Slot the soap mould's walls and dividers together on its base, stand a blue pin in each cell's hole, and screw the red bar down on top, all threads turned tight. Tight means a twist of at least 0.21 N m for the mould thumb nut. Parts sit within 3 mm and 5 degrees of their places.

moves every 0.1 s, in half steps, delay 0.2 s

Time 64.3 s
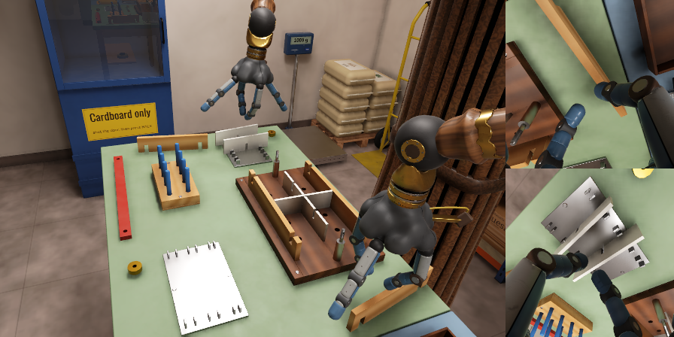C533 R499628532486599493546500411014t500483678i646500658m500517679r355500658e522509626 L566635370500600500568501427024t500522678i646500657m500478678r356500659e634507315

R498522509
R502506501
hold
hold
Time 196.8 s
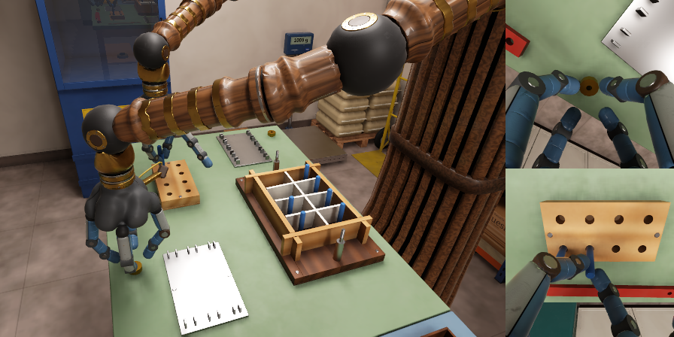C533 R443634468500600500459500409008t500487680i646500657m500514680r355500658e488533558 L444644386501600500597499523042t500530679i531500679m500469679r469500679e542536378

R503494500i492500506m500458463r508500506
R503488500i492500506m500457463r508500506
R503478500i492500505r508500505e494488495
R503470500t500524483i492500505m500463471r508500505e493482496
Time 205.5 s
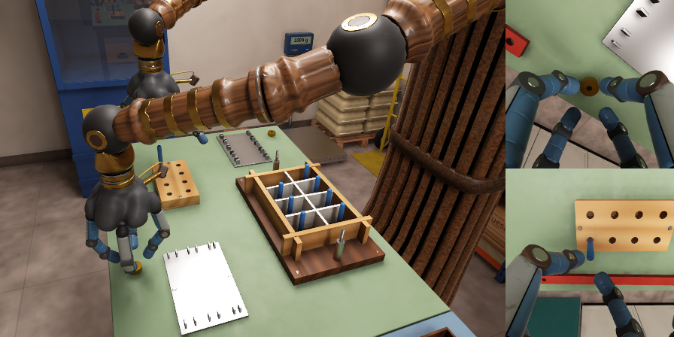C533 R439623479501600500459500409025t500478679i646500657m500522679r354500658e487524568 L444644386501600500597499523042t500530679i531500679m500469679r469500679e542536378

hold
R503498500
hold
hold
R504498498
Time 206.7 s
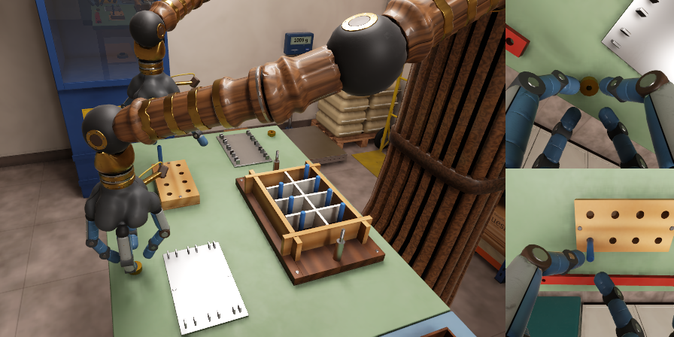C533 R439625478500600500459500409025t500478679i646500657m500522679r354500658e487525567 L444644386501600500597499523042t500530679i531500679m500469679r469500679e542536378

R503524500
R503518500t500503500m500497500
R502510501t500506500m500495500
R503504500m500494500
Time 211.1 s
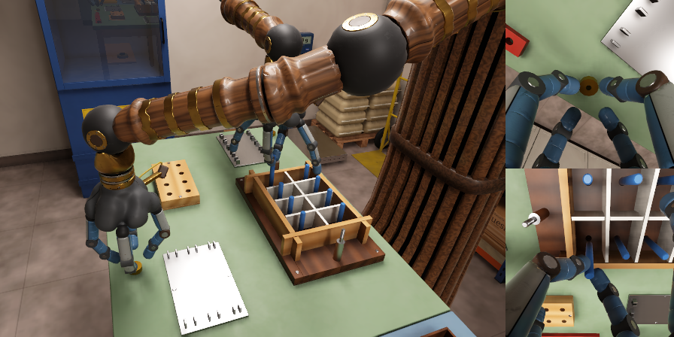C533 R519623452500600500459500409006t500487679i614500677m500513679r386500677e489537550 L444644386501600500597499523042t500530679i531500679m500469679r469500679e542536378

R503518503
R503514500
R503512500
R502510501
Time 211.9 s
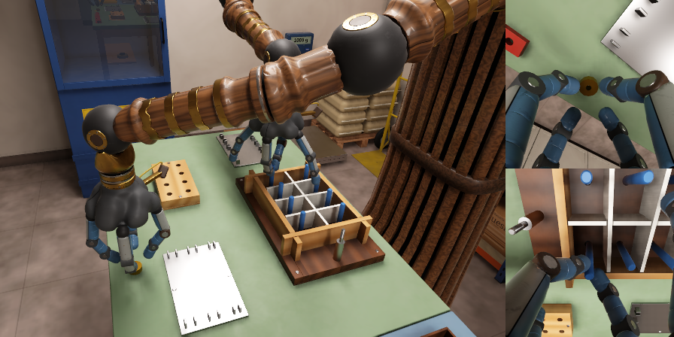C533 R518630451500600500459500409006t500488679i615500677m500513679r385500677e490541550 L444644386501600500597499523042t500530679i531500679m500469679r469500679e542536378

R502504501t500529479m500459466
R503494503t500530478m500458464
R502484501e494488498
R500484500t500528480i499500500m500460467
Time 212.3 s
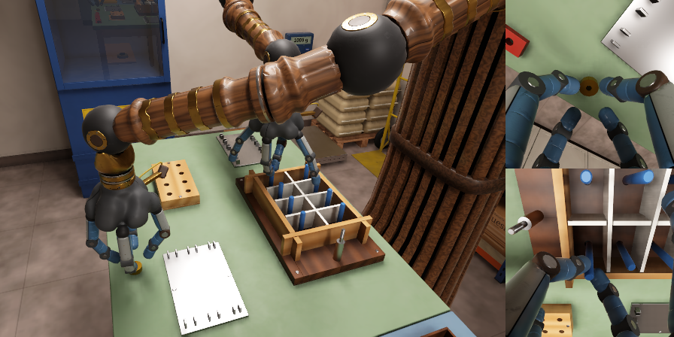C533 R518630451500600500459500409005t500488678i616500677m500512678r385500677e490541550 L444644386501600500597499523042t500530679i531500679m500469679r469500679e542536379

R500490497t500523485i496500501m500467475r504500501
Rt500517489i494500502m500474482r506500502
R500502500t500514492i497500501m500479487r504500501
R502508501i501500500r499500500
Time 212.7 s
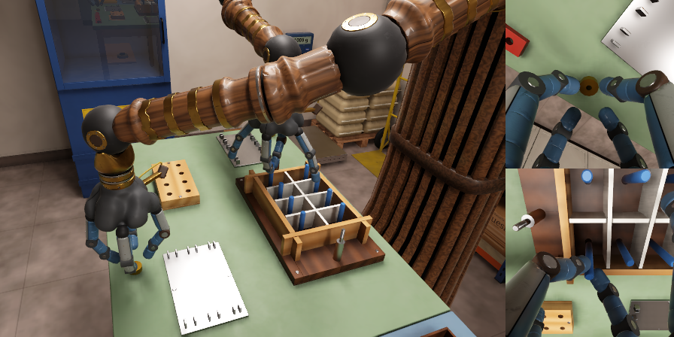C533 R518628451500600500459500409005t500488678i614500677m500512678r385500678e490539550 L444644386501600500597499523042t500530679i531500679m500469679r469500679e542536378

R502512501i503500499r497500499
R502512501
R502510501
R502508501t500516490i502500499m500476484r498500499
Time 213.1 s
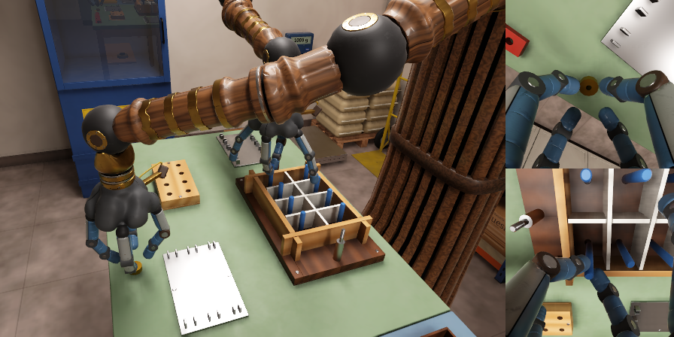C533 R518629451500600500459500409006t500487679i613500678m500513679r387500678e490540550 L444644386501600500597499523042t500530679i531500679m500469679r469500679e542536378

Rt500519488m500472481
Rt500522485m500468477
R502506501t500525483m500464473
R502504501t500529479m500459466r499500500
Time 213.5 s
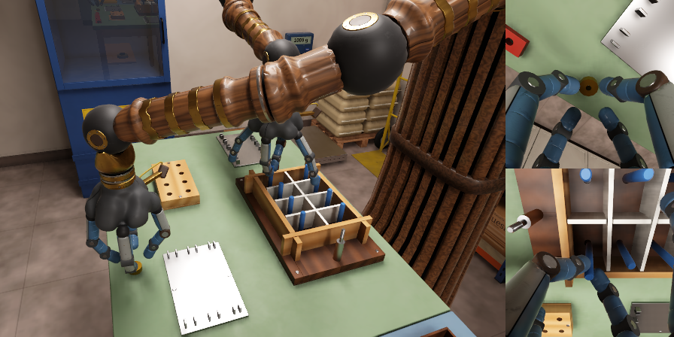C533 R518630451500600500459500409005t500488678i615500677m500512678r385500677e490540550 L444644386501600500597499523042t500530679i531500679m500469679r469500679e542536379

R502494501t500530478m500458464
R503484503
R506482502t500528480m500460467r501500500
R509488502t500523485i497500502m500467475r504500501
R509498502t500517489i494500503m500474482r506500502
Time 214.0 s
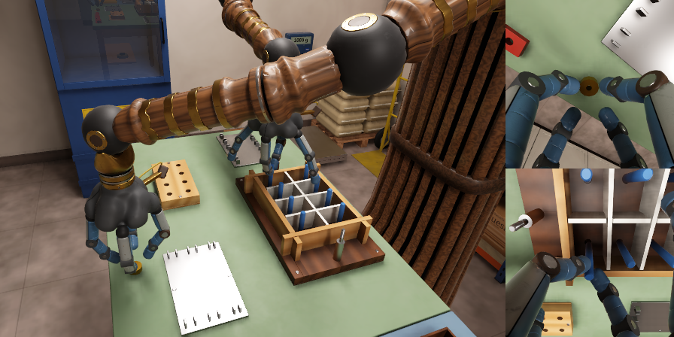C533 R518629451500600500459500409005t500488678i615500677m500512678r384500677e490540550 L444644386501600500597499523042t500530679i531500679m500469679r469500679e542536379

R504504501t500514492i496500502m500479487r503500501
R502508501i500500499r499500500
R502512501i503500499
R503512500
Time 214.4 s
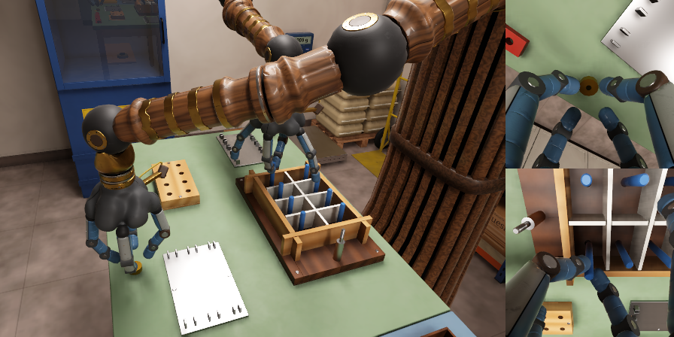C533 R519628452500600500459500409005t500488678i611500679m500513678r389500679e490540550 L444644386501600500597499523042t500530679i531500679m500469679r469500679e542536378

R503510500i503500499r498500499
Rt500517490m500477485
R502506501t500520488m500472481
Rt500522485m500468477
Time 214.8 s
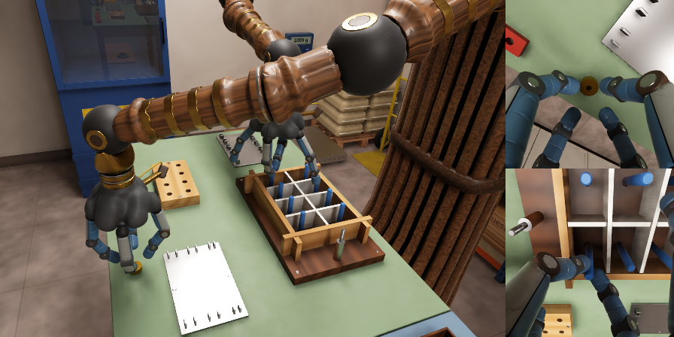C533 R519630451500600500459500409006t500487679i614500678m500513678r386500678e491541550 L444644386501600500597499523042t500530679i531500679m500469679r469500679e542536378

Rt500525483m500464473r499500500
R503504500t500529479m500459466
R503494500t500530478m500457464e495492496
R502484501
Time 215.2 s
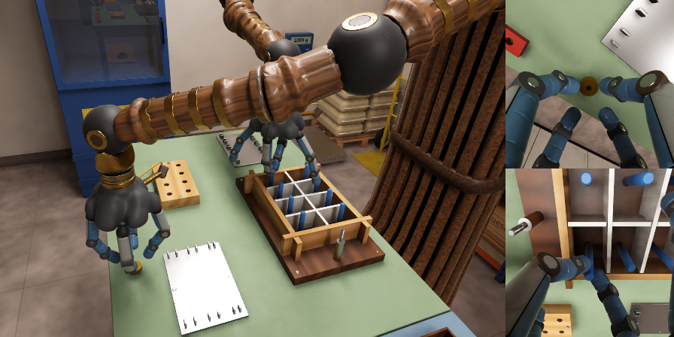C533 R519630451500600500459500409005t500488678i615500677m500513678r385500677e491541550 L444644386501600500597499523042t500530679i531500679m500469679r469500679e542536379

R497482500t500528480m500460467r501500500
R494488498t500523485i497500501m500467475r504500501
R497498497t500517489i494500502m500474482r506500502
R500504500t500514492i497500501m500479487r503500501
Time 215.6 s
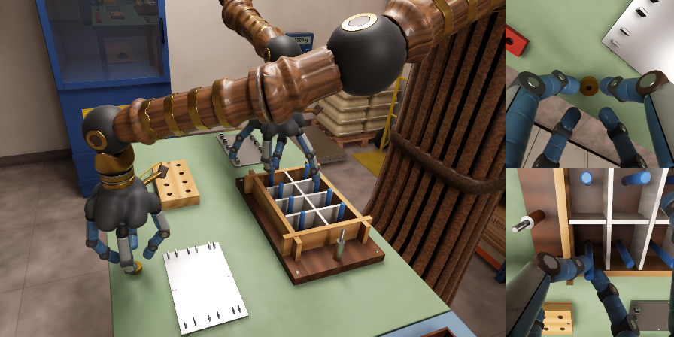C533 R518628451500600500459500409005t500488678i615500677m500512678r384500677e490539550 L444644386501600500597499523042t500530679i531500679m500469679r469500679e542536378

R502508501i501500500r499500500
R502512501i503500499
R503512500
R503510500t500515491i502500499r498500499
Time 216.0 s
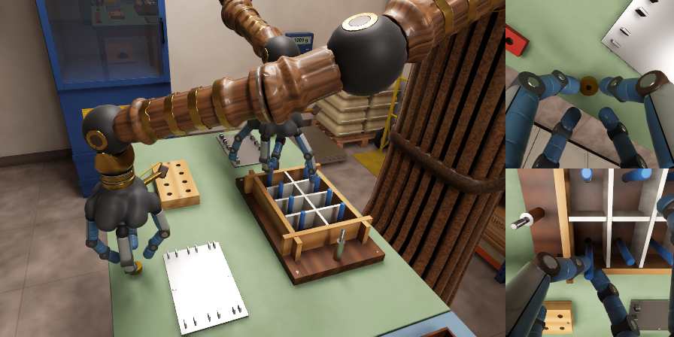C533 R517628451500600500459500409006t500487679i612500678m500513679r388500678e490539550 L444644386501600500597499523042t500530679i531500679m500469679r469500679e542536378

R502506501t500517490m500477485
R502506501t500520487m500472481r498500499
Rt500522485m500468477
Rt500525483m500464473
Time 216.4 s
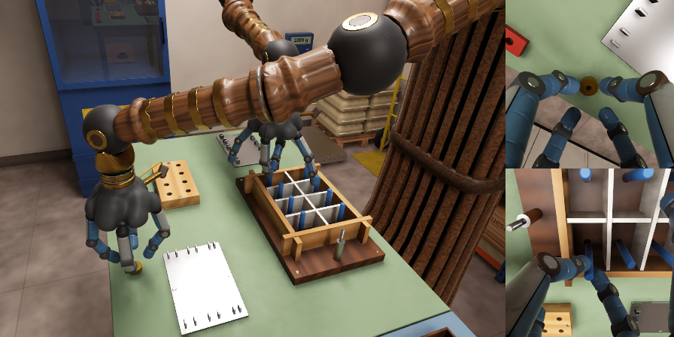C533 R518630451500600500459500409005t500488679i614500677m500513678r386500677e490540549 L444644386501600500597499523042t500530679i531500679m500469679r469500679e542536378

R502504501t500529479i501500500m500459466
R502494501t500530478m500458464
R503482503
R503474503t500528479i499500500m500460467
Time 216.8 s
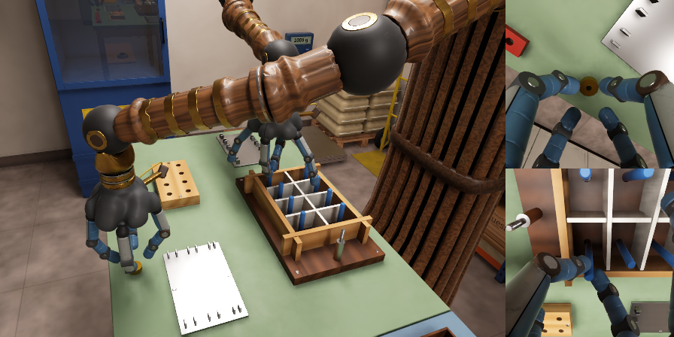C533 R518630451500600500459500409005t500488678i615500677m500512678r385500677e490540549 L444644386501600500597499523042t500530679i531500679m500469679r469500679e542536379

R504472501t500523484i496500501m501467475r503500501
R507472501t500517489i494500502m501474483r506500502e493484496
R509474502t500514492i497500501m500479487r504500502
R504484501i501500500r500500501
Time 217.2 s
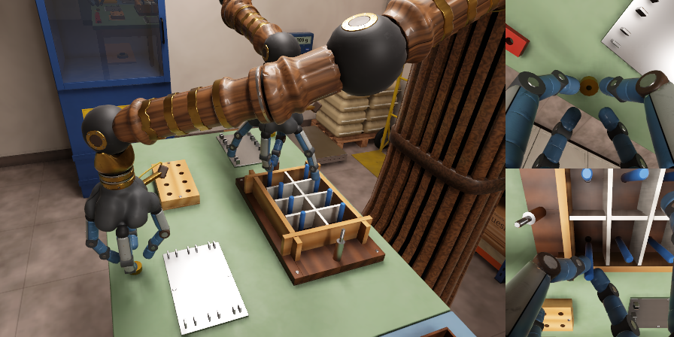C533 R518626451500600500459500409005t500488678i614500678m500512678r385500677e489539550 L444644386501600500597499523042t500530679i531500679m500469679r469500679e542536378

R502494501r497500499
hold
Rt500515491i502500499r498500499
R502500501
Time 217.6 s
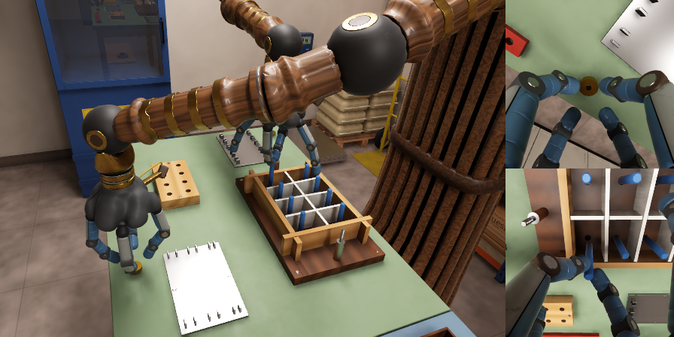C533 R518622451500600500459500409006t500488679i613500678m500513679r387500678e489537550 L444644386501600500597499523042t500530679i531500679m500469679r469500679e542536378

R503510503
R505522504
R503528503
R502524501
R502518501
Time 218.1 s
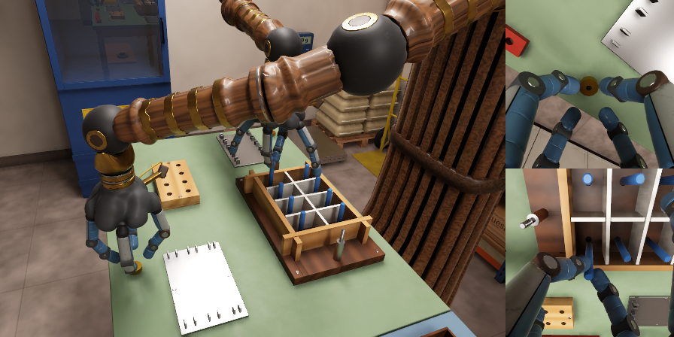C533 R519625452500600500459500409006t500488679i615500677m500513679r385500678e489538550 L444644386501600500597499523042t500530679i531500679m500469679r469500679e542536378

R502514501
R503512500
R503510500
hold
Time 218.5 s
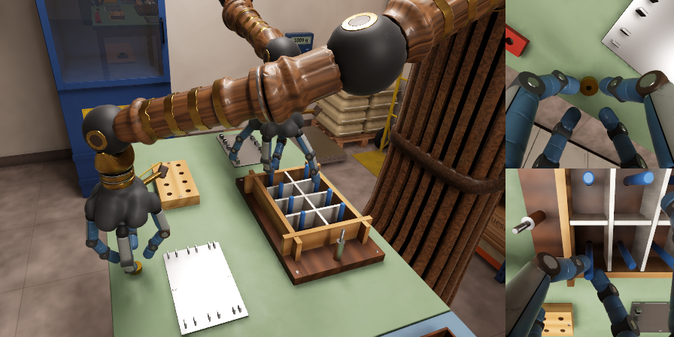C533 R518629452500600500459500409006t500488679i615500677m500513679r385500678e490540550 L444644386501600500597499523042t500530679i531500679m500469679r469500679e542536378

R502502501
hold
hold
R503504500
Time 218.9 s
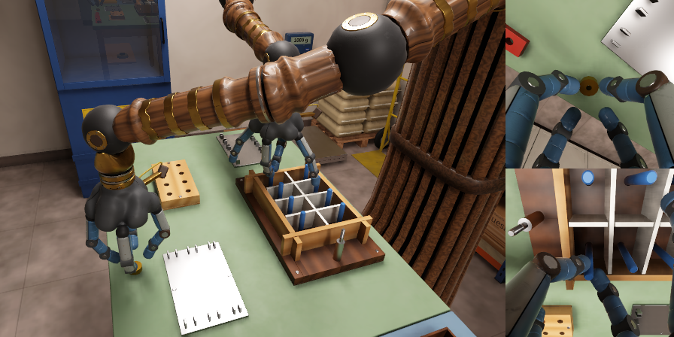C533 R518631452500600500459500409006t500488679i615500677m500513679r385500678e491541550 L444644386501600500597499523042t500530679i531500679m500469679r469500679e542536378

R503510500
R504514501
R504514501t500512493m500484490
Rt500504498m500494497
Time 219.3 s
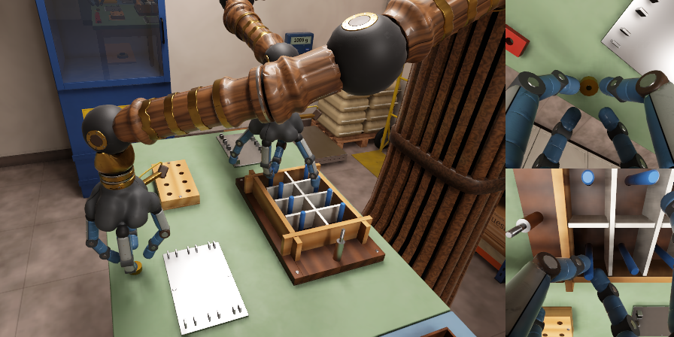C533 R518632452500600500459500409006t500488679i615500677m500513679r385500678e491542550 L444644386501600500597499523042t500530679i531500679m500469679r469500679e542536378

R502498501t500499500m500501500
Rm500501500e495492496
Rt500498500m500501500
R503492500t500498499m500502499
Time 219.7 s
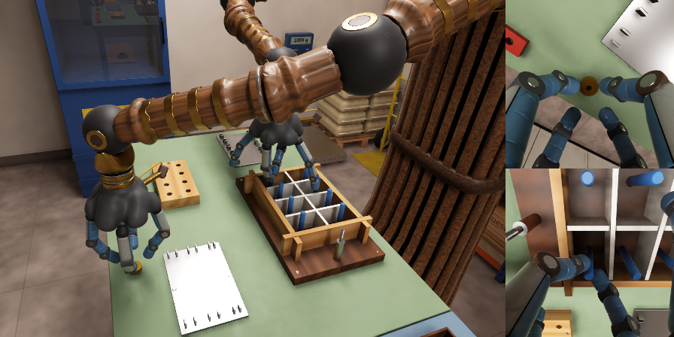C533 R519634452500600500459500409008t500487679i615500677m500514679r385500678e492543550 L444644386501600500597499523042t500530679i531500679m500469679r469500679e542536378

R503484500t500494499i506500497m500505499r494500497
R503474500t500493500i518500490m500507500r483500491
R502468501t500495500i521500489r480500488
R502464501i520500488r483500490
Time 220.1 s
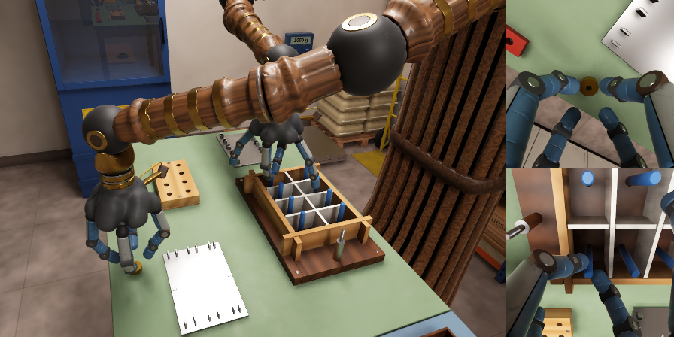C533 R519632452500600500459500409013t500483678i616500677m500516678r384500677e491541550 L444644386501600500597499523042t500530679i531500679m500469679r469500679e542536378

R500464500t500498500i514500490m500503500r485500489
R489468501500502500500t500492500m500508500r489500491
R472478502500504500500t500491500i505500495m500509500r492500493
R443494502500508500500i504500497m500507500e494484510
